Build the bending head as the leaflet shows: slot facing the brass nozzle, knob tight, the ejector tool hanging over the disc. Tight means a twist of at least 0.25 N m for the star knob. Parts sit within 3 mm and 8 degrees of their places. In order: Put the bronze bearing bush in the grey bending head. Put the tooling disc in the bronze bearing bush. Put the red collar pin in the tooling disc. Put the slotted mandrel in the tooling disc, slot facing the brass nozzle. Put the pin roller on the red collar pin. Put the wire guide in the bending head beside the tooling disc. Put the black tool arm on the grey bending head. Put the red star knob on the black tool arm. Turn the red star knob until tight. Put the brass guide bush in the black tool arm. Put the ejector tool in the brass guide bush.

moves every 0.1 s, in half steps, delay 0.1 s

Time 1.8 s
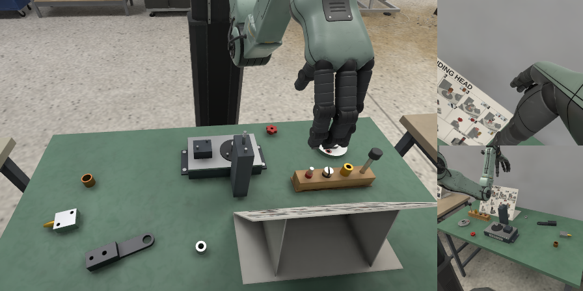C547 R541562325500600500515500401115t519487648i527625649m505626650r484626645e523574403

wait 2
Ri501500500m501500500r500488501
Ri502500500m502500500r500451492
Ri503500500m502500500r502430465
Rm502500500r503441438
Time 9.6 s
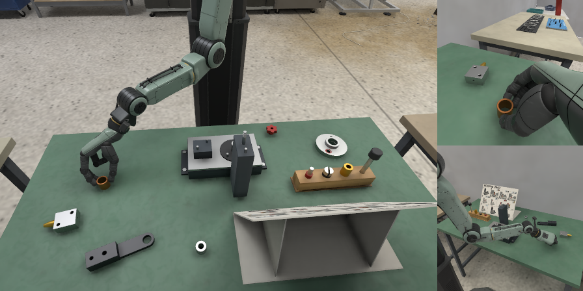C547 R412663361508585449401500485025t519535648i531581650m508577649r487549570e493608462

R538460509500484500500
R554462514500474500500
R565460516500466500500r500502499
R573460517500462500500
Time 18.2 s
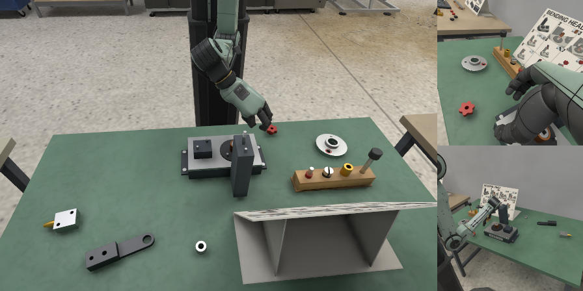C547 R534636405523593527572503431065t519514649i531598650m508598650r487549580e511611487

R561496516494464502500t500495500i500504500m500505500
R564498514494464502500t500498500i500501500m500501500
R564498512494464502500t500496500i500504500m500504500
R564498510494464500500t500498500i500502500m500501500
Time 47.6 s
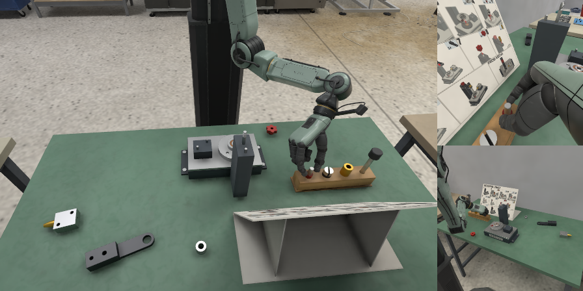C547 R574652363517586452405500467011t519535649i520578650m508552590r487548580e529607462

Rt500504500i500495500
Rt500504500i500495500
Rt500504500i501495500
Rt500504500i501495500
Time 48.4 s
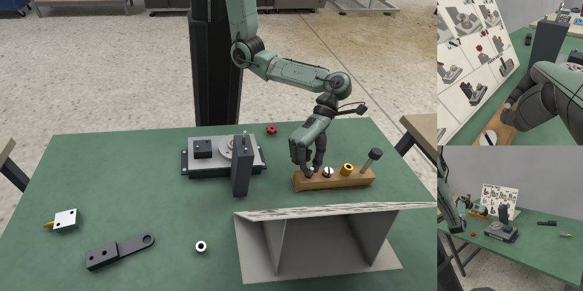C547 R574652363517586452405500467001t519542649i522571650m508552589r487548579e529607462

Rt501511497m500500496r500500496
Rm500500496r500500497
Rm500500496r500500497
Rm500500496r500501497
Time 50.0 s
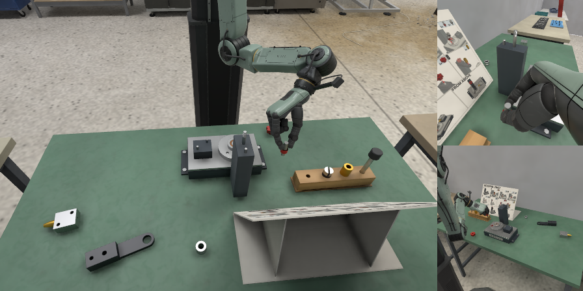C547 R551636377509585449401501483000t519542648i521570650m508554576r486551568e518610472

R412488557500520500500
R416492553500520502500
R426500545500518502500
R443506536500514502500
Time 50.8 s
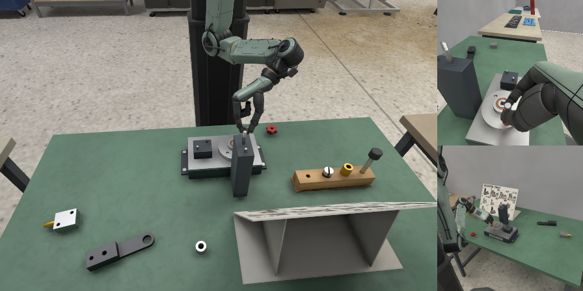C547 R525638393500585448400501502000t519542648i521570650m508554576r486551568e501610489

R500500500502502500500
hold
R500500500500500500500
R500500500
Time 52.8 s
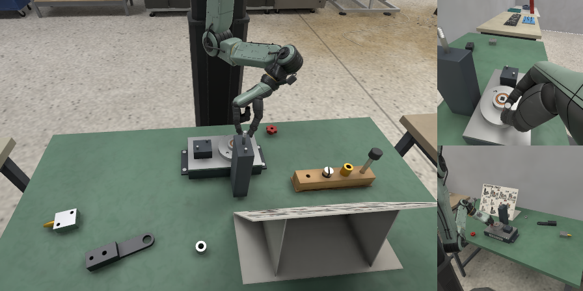C547 R525643393499586449400500502000t519542648i521570650m508554576r486551568e502610489

R500510500
R500506500
R500502500
hold
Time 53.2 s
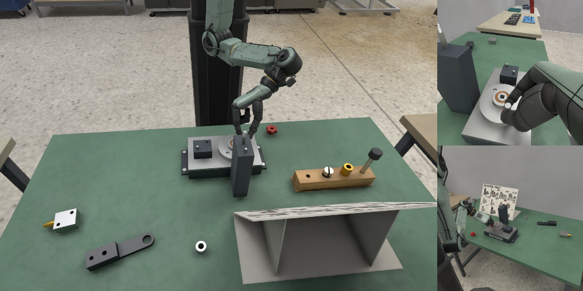C547 R525644393499586449400500502000t519542648i521570650m508554576r486551568e501610489

hold
R500500500t502505498i501495498
Rt500501500i500499500
Rt500499500i500501500
R500498500
Rt500499500i500501500
Rt500499500i500501500
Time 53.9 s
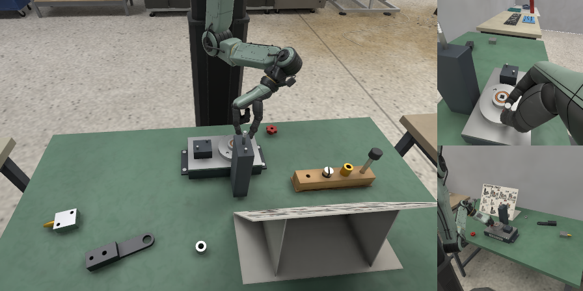C547 R525644393499586449400500502003t519541649i521572650m508554576r486551568e501610490

Rt500495500i499505500m500500501r500500501
Rt500492500i499508500m500500502r500498505
Rm500499509r500499506
Rm500499506r500499507
Rm500499509r500499506
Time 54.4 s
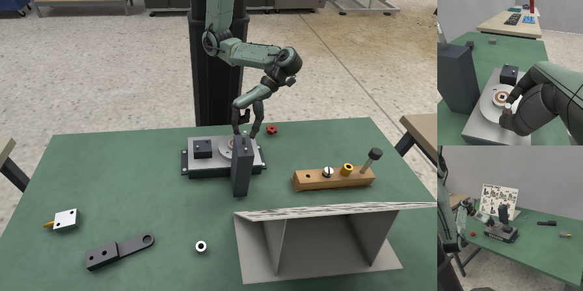C547 R525644393499586449400500502014t519533649i521579650m508553579r487550572e501610490

R502484498m500500506r500499505
R504464498t501500500i500499500m500500506
R512462494500492500500i500500499r500500502
R525468487500484500500
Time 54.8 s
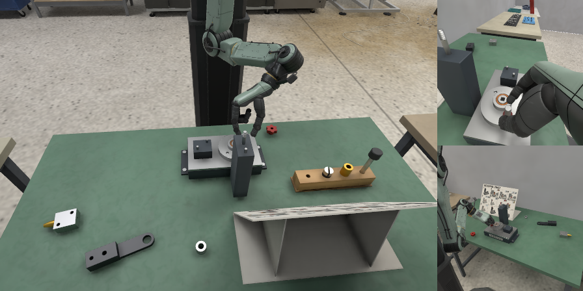C547 R526640393499586449400500502015t519532649i520580651m508552588r487549579e502610489

R537480479500476500500t500499500
R547492476500468500500t500498500i500502500
R553500474498462500500
R555504472498462500500i499502500
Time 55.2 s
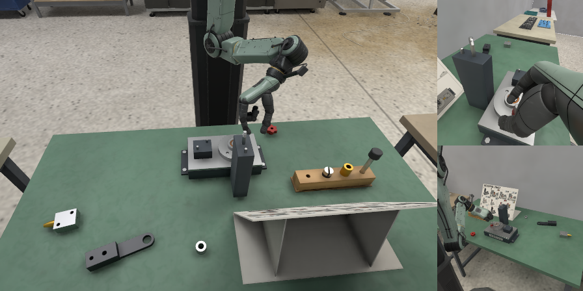C547 R534636389508586450401500484016t520531649i521580650m508552590r487549580e503610487

R553508472498462500500t500499500
R555512472498462500500t500498500i499502500
R553512472500462498500
R555512472500462498500
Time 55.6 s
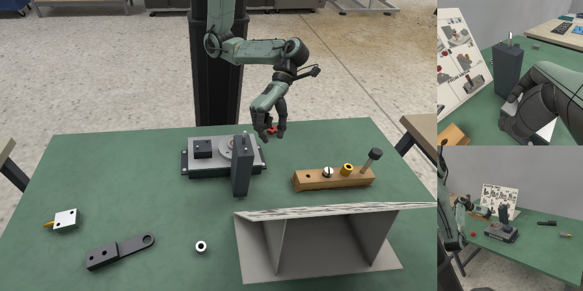C547 R547637383521586454410499457018t519530649i520582650m508552590r487549580e503610487

R555514472498462498500t500499500i500501500
R555514470498462498500t500499500i500501500
R553514470498462498500t500498500i500502500
R553514470498462498500
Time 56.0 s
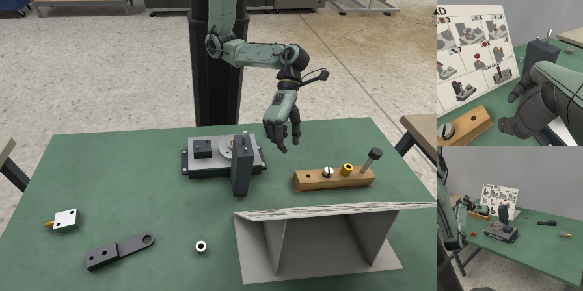C547 R559640377534586462426500433021t519528649i520584650m508552590r487549580e505611485

R553516470500462500500
R555514470500464500500t500499500i499501500
R551514472498466498500t500499500
R545512476498470498500i500501500
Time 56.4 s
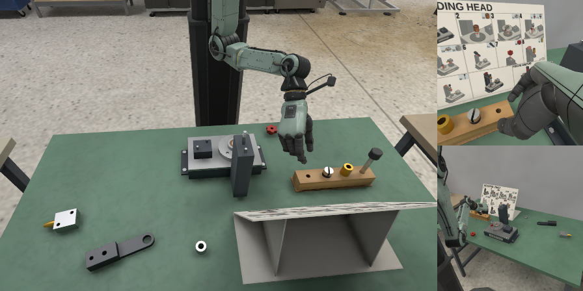C547 R572644371543586473448500415023t519527649i520585650m508552590r487549580e509611481

R531510483500478498500
R518504491500486498500
R508502496
hold
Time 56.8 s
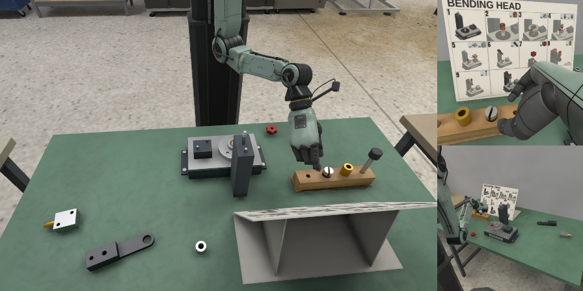C547 R580646367548586481464500407024t519526649i520586650m508552590r487549580e511611477

hold
hold
hold
R514514495
R527526487
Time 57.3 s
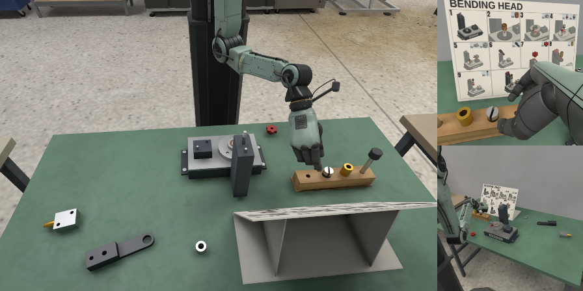C547 R580646367548585481464500407024t519526649i520586650m508552590r487549580e511611477

R531530485
R528528489
R522526493
R514520495500500500500
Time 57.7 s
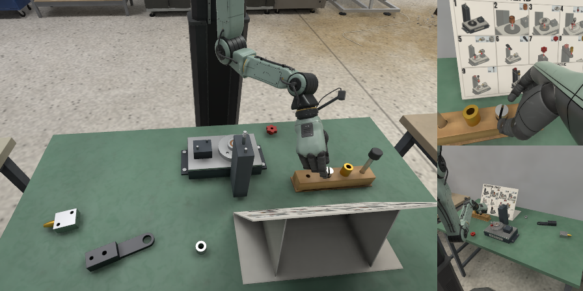C547 R586652364548586481464500407024t519526649i520586650m508552590r487549580e514610473

R506512498
hold
R500500500
Rt500502500i499499500
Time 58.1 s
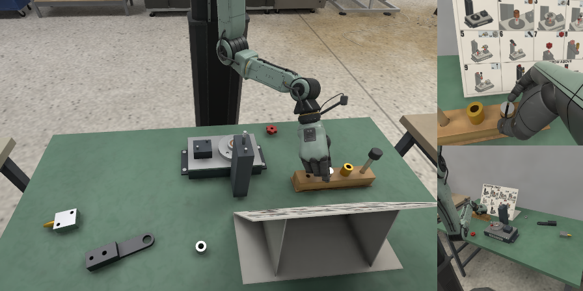C547 R588655363548586481464500407024t519526649i520586650m508552590r487549580e516610472

Rt500505500i500496500
Rt500509500i500493500
Rt500511500i501490500
Rt500509500i501489500
Rt500500499i500500499m500500499
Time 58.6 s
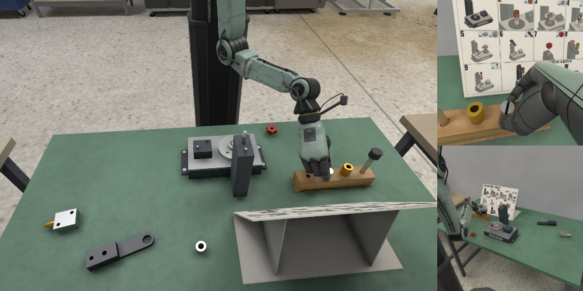C547 R588655364548586481464500407011t519535649i520578650m508552590r487549580e516610472

Rt501503498i501497498m500500497r500500497
Rt501508497i501493497m500499496
Ri501493498m500500496r500500496
Rt501509498i501492499m500500496r500500497
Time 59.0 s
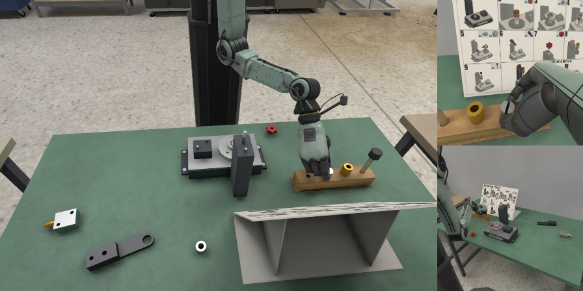C547 R588655363548586481464500407010t520535648i521577649m508552586r487549577e516610472

Rm500500496r500500497
Rt501509498i501492498m500500496r500500497
Rt501510498i501491498m500500496r500501497
R500496500m500500496r500501497
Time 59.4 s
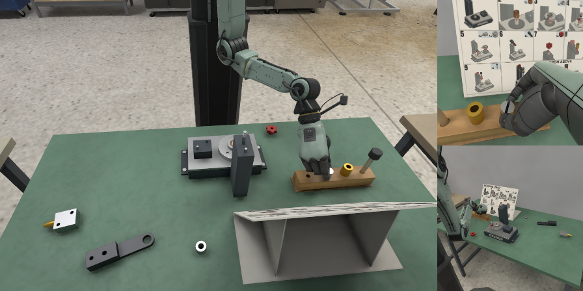C547 R588655363548586481464500407010t520536648i521577649m508552581r487549573e516610472

R500482500
R498464500m500501497r500501497
R490452502
R480448507500502500500
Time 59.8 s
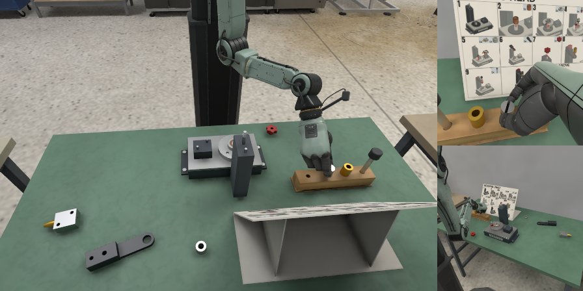C547 R588650363548586481464500407010t520536648i521577650m509553577r487550569e516610472

R467458513500512500500i502490497m500501499r500501498
R455468516500524502500
R445474522500532502500
R437476526500536500500
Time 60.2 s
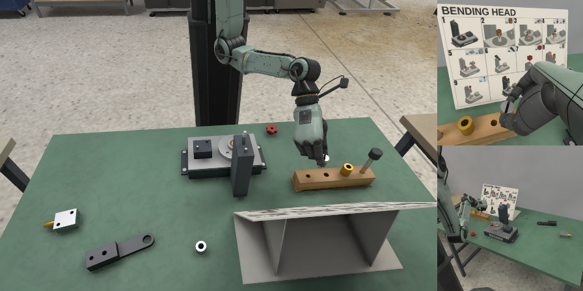C547 R579641366545586475452500412010t520536648i521577650m509554576r486552567e513611475

R429478527500538500500
R427478527500538502500
R427480527500538502500
R425482527500538502500
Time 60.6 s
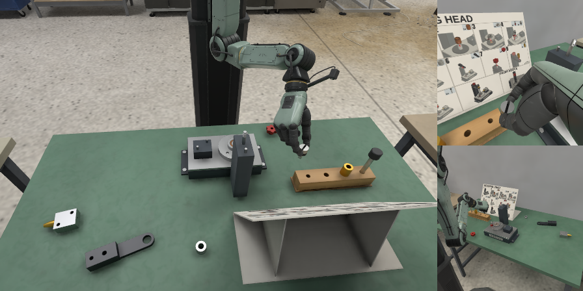C547 R563636372536586463430499429010t520536648i521577650m509554576r487552567e509611481

R425482527500538502500
R425484527500540502500
R425486527500540502500
R425486527502538502500
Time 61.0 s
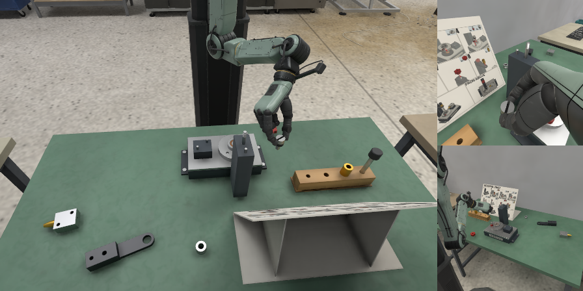C547 R546632377524586454412499452010t520536648i521577650m509554576r487552567e506611485

R423488527502538502500
R425492525500538504500
R427498525500538504500
R433504523502536502500
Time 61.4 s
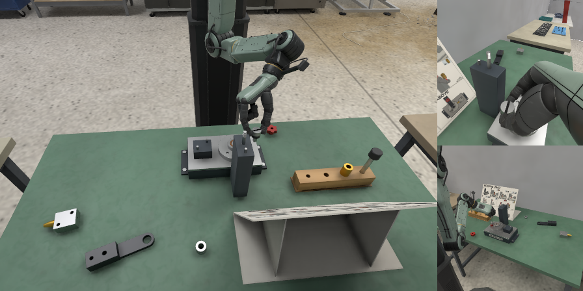C547 R529630383510586450402498478010t520536648i521577650m509554576r487552567e504610487

R445510518502530502500
R460518512502522502500
R474526509500514502500
R488528506
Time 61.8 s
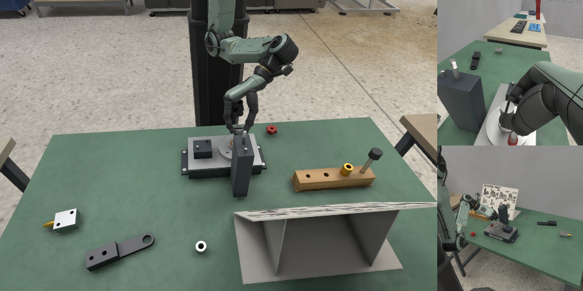C547 R518633387499586449400498498010t520536648i521577649m509554576r487552567e504610489

R496518502
hold
hold
hold
R500500502500498498500
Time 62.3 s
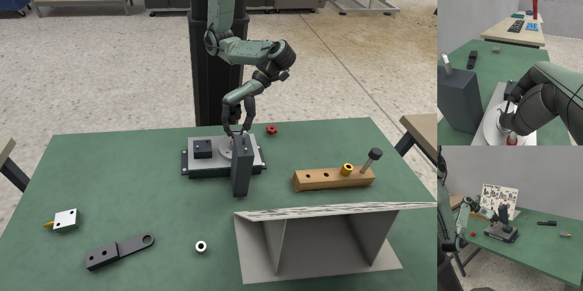C547 R517636387498586449400497499010t520536648i521577649m509554576r487552567e503610490

R498502502
R498506502500498498500
R500508502
R500506500
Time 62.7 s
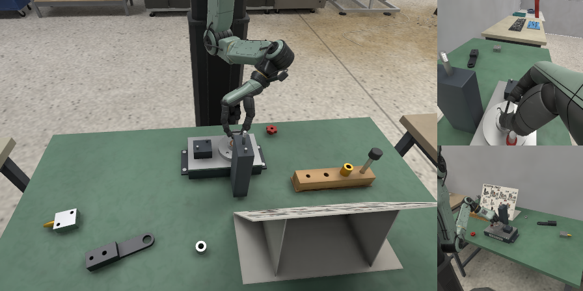C547 R517637387500586449400499498010t520536648i521577649m509554576r487552567e502610491

R500504500
R500504500
R500504502
R500506500
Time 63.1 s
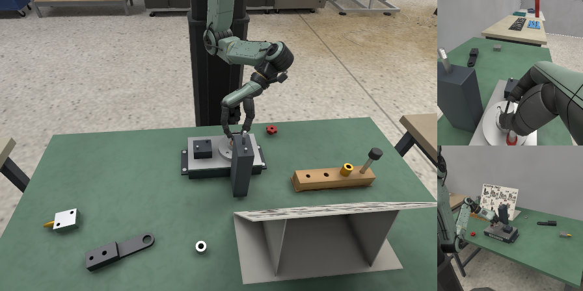C547 R517638387500586449400499498010t520536648i521577649m509554576r487552567e502610491

R500510500
R500512500
R500510500
R500510500
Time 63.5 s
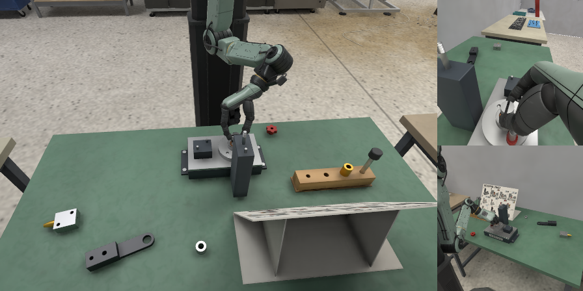C547 R517640387500586449400499498010t520536648i521577649m509554576r487552567e502610492

R500510502
R500510500
R500510500
R500508500
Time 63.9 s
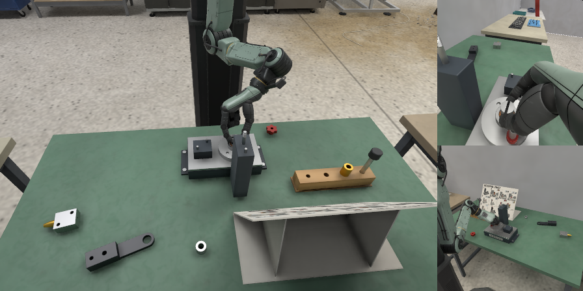C547 R517643387500586449400499498010t520536648i521577649m509554576r487552567e502610492

R500506500
hold
hold
hold
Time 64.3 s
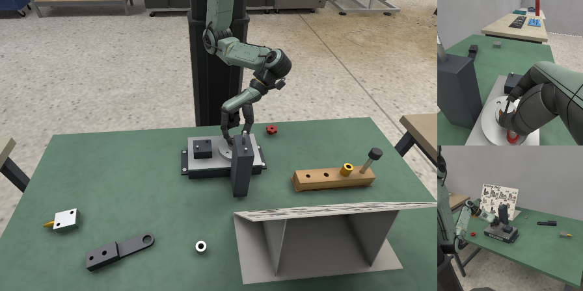C547 R517643387500586449400499498010t521536648i521577649m509554576r487552567e501610492

Rt500505499i500495499
R500502500t501500500i500499500
Rt500499500i500501500
Rt500499500
Ri500501500
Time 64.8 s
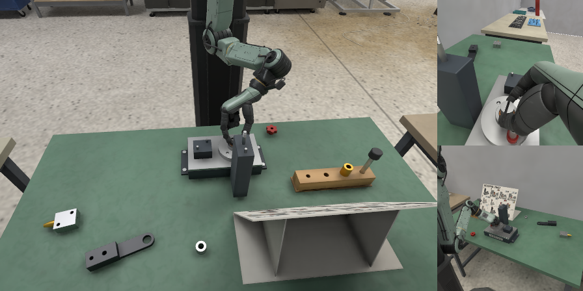C547 R517644387500586449400499498012t521535649i521578650m509554576r487552567e501610492

R500500500t500499500i500501500
Rt499494500i499505500m500500501r500500501
Rt499491500i499507500m500499506r500498506
Rt498490500m500498509r500497508
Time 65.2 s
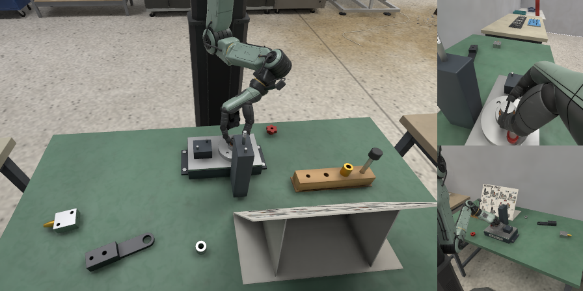C547 R517644387500586449400499498015t521533649i521580650m509554576r486552567e501610492

Rt498492500i499502500m499498509r500497508
Rm499500507r500499506
Rm500500503r500500504
R500490500t500502500m500500503r500500503
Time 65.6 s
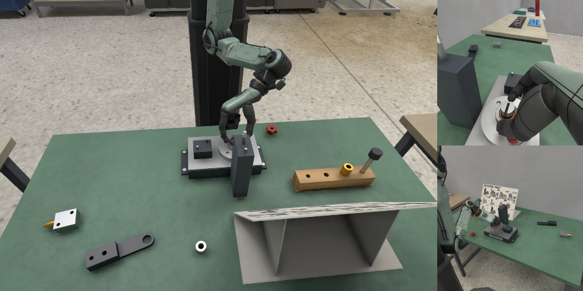C547 R517644387500586449400499498027t519523649i520586650m508552586r487548577e501610492

R498472498t500504500m500500502
R486458491500496500500m500501502
R467456481500492500500
R449460472500486500500
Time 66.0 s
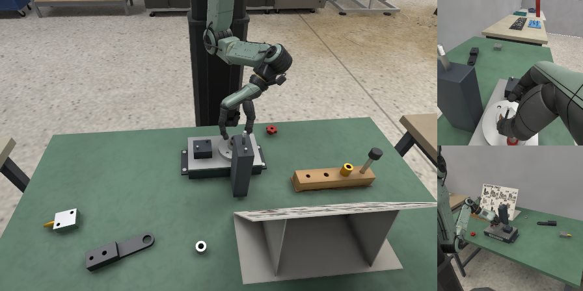C547 R515638387501586449400499496024t519525649i520586650m508552589r487548580e502610492

R437470466498482500500
R433478461498480500500i500501500
R438488452498478500500
R442498440498476502500
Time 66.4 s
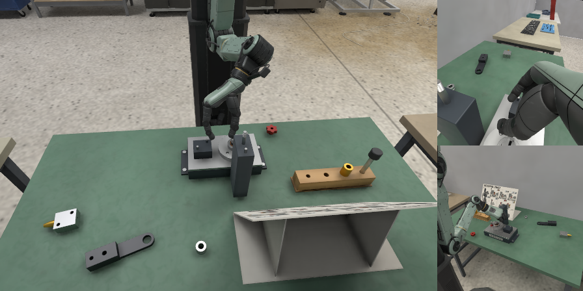C547 R503631379508586450401500483024t519526649i520586650m508552590r487548580e505610495

R447510430498476502500
R455522416498474500500i500499500
R461532406498472500500
R470538403498472500500
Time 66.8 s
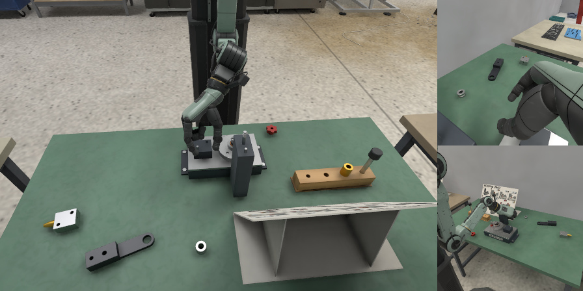C547 R492633364518586453407500464024t519526649i520587650m508553590r487548580e509610488

R478542403496474500500i499500500
R482546403496474500500i500501500
R486548403498474500500
R486548403498474500500
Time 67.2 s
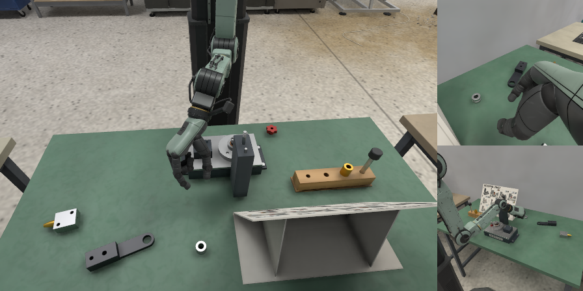C547 R487642342529585457416500445024t519526649i519586650m508553590r487548580e508610471

R486548403498474500500
R487544409498476500500i500499500
R491538424498480500500
R494528446500486500500
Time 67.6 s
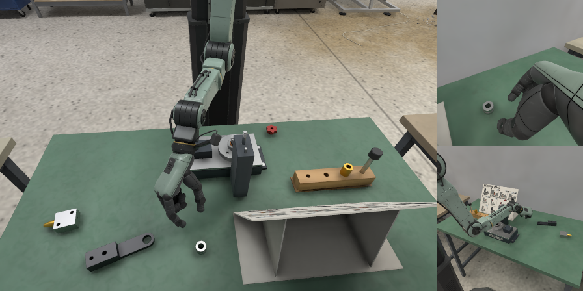C547 R484653322537585463429500430025t519526649i520587650m508553590r487548580e502606451

R495516468500492500500
R501506486
R502502498
hold
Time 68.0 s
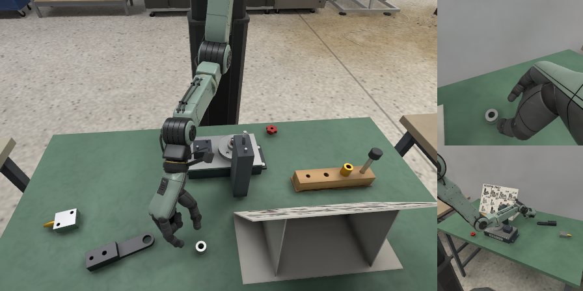C547 R483657314540585466435500424024t519526649i520586650m508553590r487548580e499603441

hold
R514512493
R527524485498500500500
R529530483
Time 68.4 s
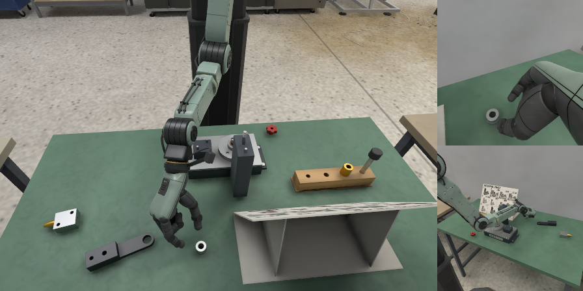C547 R485658313540585466434500425024t519526649i520586650m508553590r487548580e500602441

R527530485
R520526489
R512522492
R506512496
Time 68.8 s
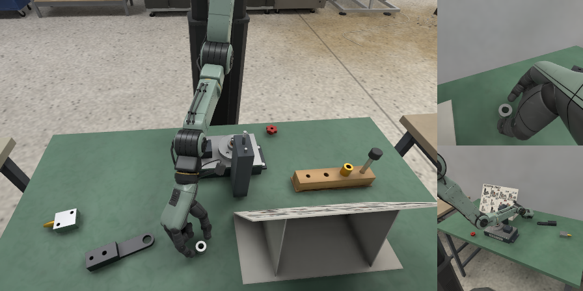C547 R490664310540585465434500425024t519526649i520586650m508553590r487548580e501601438

R502504498
hold
Rt500502500i500499500
Rt500505500i500495500
Rt500508500i500492500
